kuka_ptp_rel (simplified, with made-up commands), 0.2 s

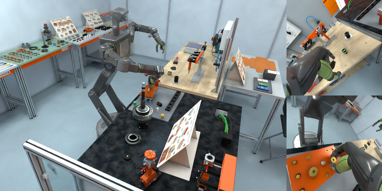R joints 91 38 -107 84 131 -76 -96, 430 -144 952, -1 -2 -100, -67 74 -1, 16, tips 15 31 124, 24 62 125, 6 62 125, -10 41 57, -22 41 51. L joints 82 113 -76 134 88 -56 14, 317 397 1066, 0 0 -100, -99 17 0, 34, tips 15 -13 124, 15 -80 125, 6 -43 74, -10 -40 66, -21 -39 60. Torso joints 469. Base. Camera 940 -1588 1834, -31 78 -54, 92 39 3

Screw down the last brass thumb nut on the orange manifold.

R: PTP_REL {A1 2.19, A2 7.15, A3 -2.70, A4 9.41, A5 -2.49, A6 15.77, A7 19.34}
R: GRIP(1.1)
R: SET_ring({ring_x 0.4, ring_y 1.7, ring_z -0.8})
L: PTP_REL {A1 -0.06, A2 -0.06, A3 0.23, A4 -0.07, A5 0.14, A6 -0.14, A7 0.00}
L: GRIP(33.8)
SET_torso({t1 -0.9})
